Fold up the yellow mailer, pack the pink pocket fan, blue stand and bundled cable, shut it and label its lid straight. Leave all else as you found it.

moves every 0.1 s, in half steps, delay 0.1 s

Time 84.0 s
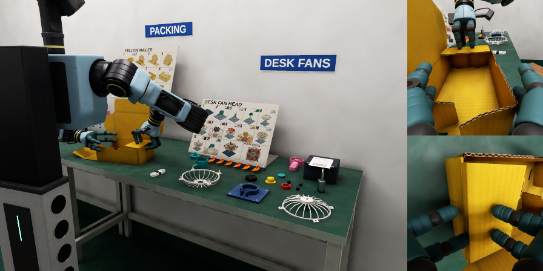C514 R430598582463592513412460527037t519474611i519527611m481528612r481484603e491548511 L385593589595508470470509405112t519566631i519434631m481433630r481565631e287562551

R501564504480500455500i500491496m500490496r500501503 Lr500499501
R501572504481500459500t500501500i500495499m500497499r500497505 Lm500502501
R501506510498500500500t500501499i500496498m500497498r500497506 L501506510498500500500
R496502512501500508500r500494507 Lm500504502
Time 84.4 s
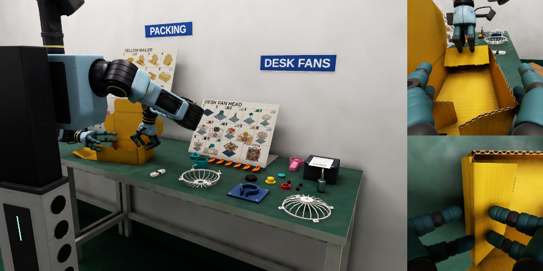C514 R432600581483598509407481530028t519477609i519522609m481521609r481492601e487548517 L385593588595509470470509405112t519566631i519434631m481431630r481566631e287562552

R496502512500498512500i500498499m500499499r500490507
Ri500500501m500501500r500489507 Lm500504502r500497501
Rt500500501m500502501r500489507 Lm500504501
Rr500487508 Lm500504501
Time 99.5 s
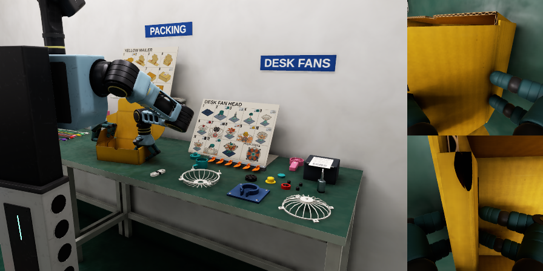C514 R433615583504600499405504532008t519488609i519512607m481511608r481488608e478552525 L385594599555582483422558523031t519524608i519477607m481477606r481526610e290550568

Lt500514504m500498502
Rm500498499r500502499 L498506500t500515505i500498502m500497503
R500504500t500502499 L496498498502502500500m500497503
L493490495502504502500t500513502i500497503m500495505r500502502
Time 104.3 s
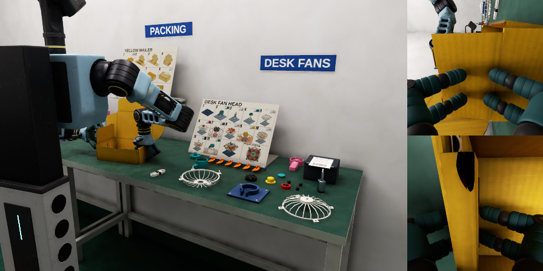C514 R433615584504600499405504532009t519488609i519513608m481511608r481488609e478551525 L381590599595507469493600502034t519527612i519477612m481476613r481524612e291564553

L513516494516500548500t500503501i500496500r500504501
L513512496516500548500t500503502
L513510496516500548500t500502502m500499500r500502501
L513506496516500546500
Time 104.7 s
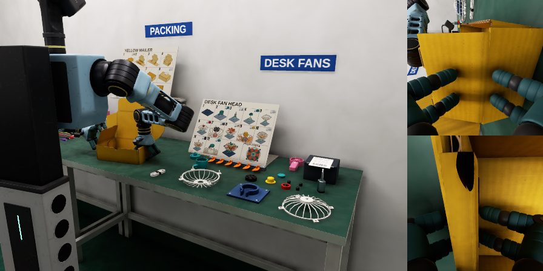C514 R433615584504600499405504532009t519488609i519513608m481511608r481488609e478551525 L382593599590534471468594510040t519528612i519472613m481472613r481528612e287559556

L513506496516500546500
L511506495516500546500
L511506495516500546500r500499500
L511508495516500546500
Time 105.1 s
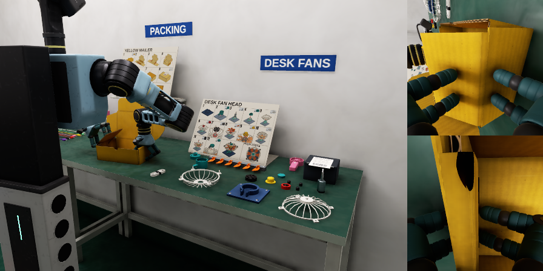C514 R433615584504600499405504532009t519488609i519513608m481511608r481488609e478551525 L384595598578557474446582517040t519528613i519472612m481472612r481529613e286554560

L509512495516500546500t500499499i500500499r500499499e517478537
L508514497515500542500t500498499i500502499m500502499r500498499e522482535
L506514499513500536500t500496499i500506498m500506498r500494498
L504514499510500532500t500500499i500500501m500501500r500500499
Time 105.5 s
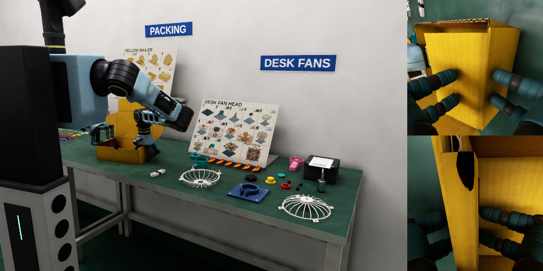C514 R433615584504600499405504532009t519488609i519513608m481511608r481488609e478551525 L384597598562576480428565523038t519527612i519473612m481472612r481527612e288551565

L502512498509500527500t500501500i500500499m500501499r500501500
L502516498510500532500t500499499i500502499m500502499r500499499
L502520498513500540500t500497499i500505498m500504498r500496498
L502528498516500546500
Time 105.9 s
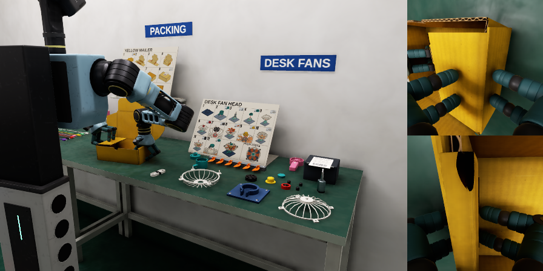C514 R433615584504600499405504532009t519488609i519513608m481511608r481488609e478551525 L384599598549586484418552526036t519526611i519474611m481474611r481526611e292550569

L500532498516500548500t500497499i500505498m500504498r500496498
L498534500516500546500t500498499
L498536500514500544500i500502499
L496538501513500538500m500501500
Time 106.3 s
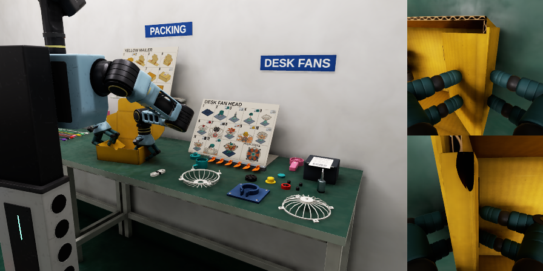C514 R433615584504600499405504532009t519488609i519513608m481511608r481488609e478551525 L384604598526596491408527529029t519523610i519478608m481478608r481522609e300551573

L496538501510500530500
L494536501509500523500
L494532501506500517500t500496497i500505498m500505498r500496497
L494522499504500513500i500506498m500506498r500495497
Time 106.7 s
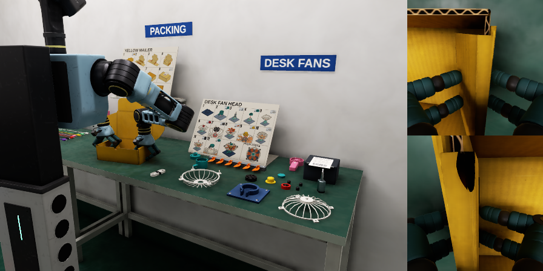C514 R433615584504600499405504532009t519488609i519513608m481511608r481488609e478551525 L383610599510599497405510530028t519523610i519479608m481478608r481522609e306552575

Lt500496498i500506498m500506498r500495497
Lt500497499i500505498m500505498r500495498
Lt500496499i500505498m500505498r500495498
Lt500496499i500505498m500505498r500495498
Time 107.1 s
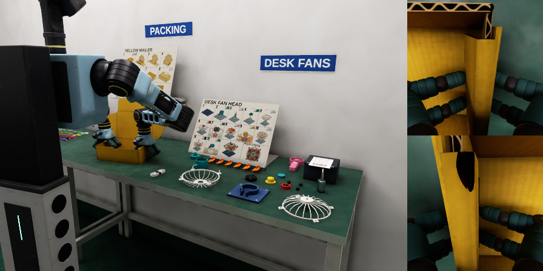C514 R433615584504600499405504532009t519488609i519513608m481511608r481488609e478551525 L382612599506600498405506530018t519518607i519484606m481484606r481517606e307553575

Lt500496499i500505498m500505498r500494498
Lt500496499i500505498m500505498r500494498
Lt500497499i500504499m500504499
L502500498t500499499i500501500m500501500r500497499
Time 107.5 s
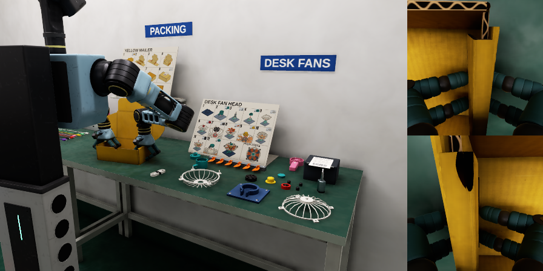C514 R433615584504600499405504532009t519488609i519513608m481511608r481488609e478551525 L382612599505600498405506530012t519516607i519487606m481487606r481515606e307553575

Lt500500501i500499501m500499501r500499500
Lt500499500i500501500m500501500r500498499
L500504500501502504500t500495497i500506496m500506496r500492495
L498506502503502506500t500494496i500507495m500507495r500491494
L495510505503502508500t500493496i500509495m500509495r500489494
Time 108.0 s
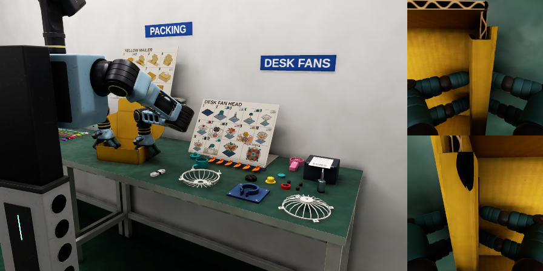C514 R433615584504600499405504532009t519488609i519513608m481511608r481488609e478551525 L381612599504600498405504531009t519514606i519489605m481489605r481514606e307553575

L495510505503502508500t500494497
L498516504503502508500t500493497i500507498m500507498r500490496
L498522502t500494497i500507498m500507498r500491496
L498528502501500504500i500507497r500490495
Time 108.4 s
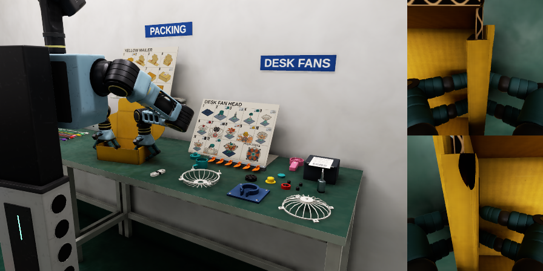C514 R433615584504600499405504532009t519488609i519513608m481511609r481488609e478551525 L381613600500600500405500531003t519511606i519491604m481491604r481511604e308553575

L500534502499500504500t500496498m500507497r500492496
L500538502499500504500i500506497m500506497r500493497
L498540502499500504500t500497499i500505499m500505499r500494498
L498540502i500504500m500504500r500494499
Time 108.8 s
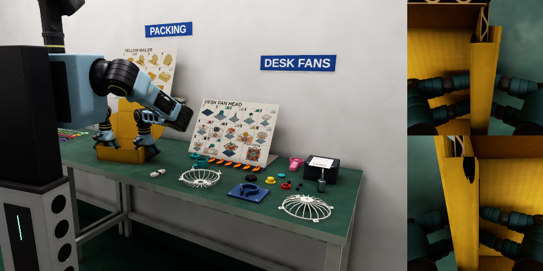C514 R433615583504600499405504532009t519488609i519513608m481511609r481488609e478551525 L381614600499600501405498531003t519511606i519492602m481492602r481511603e309553575

Lt500498499i500503500m500503500r500496499
L498528500t500499500i500501500m500501500r500499500
L498524500t500501500i500499500m500499500r500501500
L498522502498500504500t500503500i500497500m500497500r500503500
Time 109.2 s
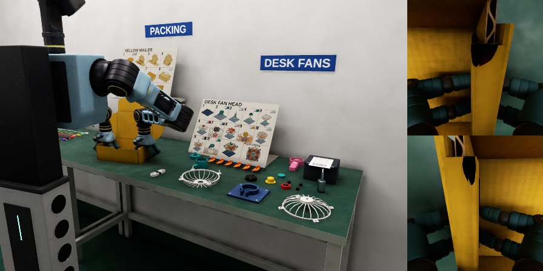C514 R433615583504600499405504532009t519488609i519513608m481511609r481488609e478551525 L381615600498600502405498531005t519512606i519491602m481491603r481512603e310553575

Lt500505500i500494500m500494500r500505500
L498524502t500508502i500489504m500489504r500509503
L496526501t500507502i500489505m500490505r500510505
L496528499i500492505r500505505
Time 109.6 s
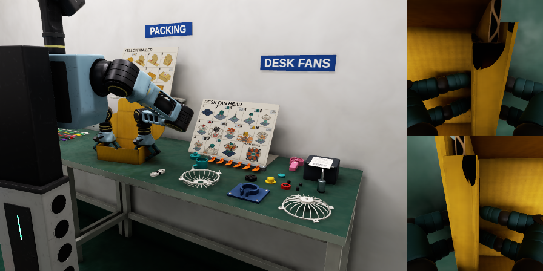C514 R433615583504600499405504532009t519488609i519513608m481511609r481488609e478551525 L381615600498600502405497531021t519520608i519482605m481482605r481520606e310553575

L496530499t500502501m500496503
Li500498502m500498502
Rm500500499 L496528499i500499502r500500501
L496522499m500498502
L496516499498500500500i500498502
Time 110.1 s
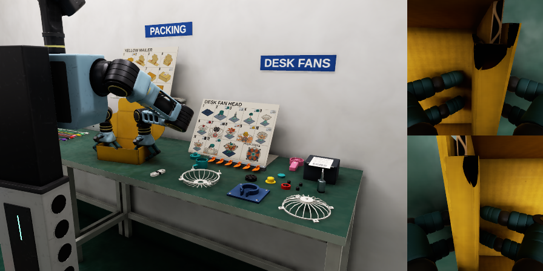C514 R433615583504600499406504532009t519488609i519513608m481512608r481488609e478551525 L381616600498600501405497531026t519522609i519479607m481480608r481522609e310553575

Rm500499499r500501499 L496514499i500498502m500497502
Li500497503m500497503
Ri500499500
Rm500498499
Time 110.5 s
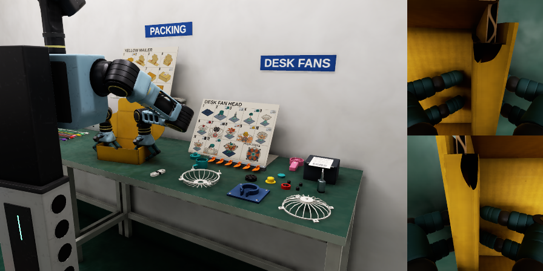C514 R433615583504600499405504532008t519488609i519512608m481511608r481488609e478551525 L381615600498600501405498531027t519522609i519479608m481479608r481522609e310553575

Rr500502499 Li500497503m500497503
hold
Lm500496503
Rm500499500r500501499 Lt500501500i500495503m500495502r500501500
R500506500m500499500r500500499 L496514499
R498508500500498502500t500499500i500501500m500501500r500498500 Lm500494503
R498510498t500496500i500504500m500504500r500496500 L498512498i500494504m500494503
R498512498499498504500t500494500i500506500m500506500r500494500 L498510498
R498508498501498504500t500489499i500510500m500512500r500490500 L498506498
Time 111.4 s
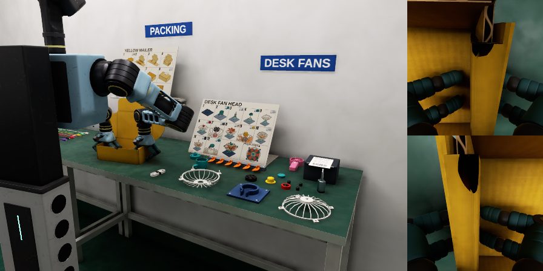C514 R433616583503600499405503532014t519485609i519515608m481514608r481485609e478551525 L381615600498600501405498531028t519523609i519478609m481477609r481523609e310553575

R498502498t500492500m500509501 L498502498
R500496498 L498498498i500494503m500495503
R500486498t500496502i500506502m500505502r500495502 L498488498t500505503i500489505m500490505r500505503
R501456496500500502500t500494504i500507504m500507504r500494504 L500462498500500498500t500506504i500487506m500489506r500506504
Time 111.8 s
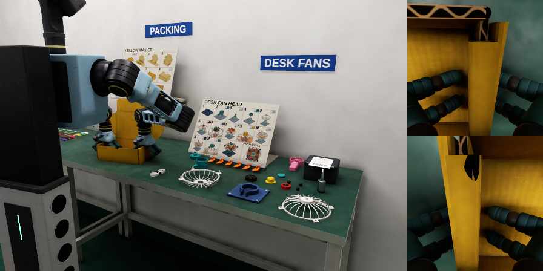C514 R433615583502600499405502531030t519477609i519523609m481523609r481477609e479551524 L380615600498600500405498531032t519523609i519475611m481474611r481523609e309553575

R501422496i500506504 L500432498i500488506m500489506
R501386496502500502500 L500400498i500497501m500497501
R508372487502500502500 L497384494498500498500i500502499m500502499
R525380461 L489382478i500504497m500503497
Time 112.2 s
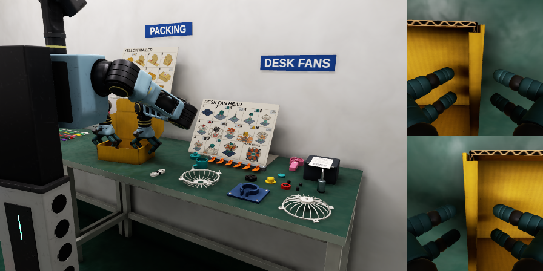C514 R433601583500600500405500531041t519471613i519528612m481528613r481472613e482547524 L381602600499600501405499531044t519528613i519469615m481469615r481528613e308550577

R543398431 L479386459
R561420405 L468400433m500502499e465468508
R568434392 L461412412500502500500e455458506
R568448394 L456422402e451446508
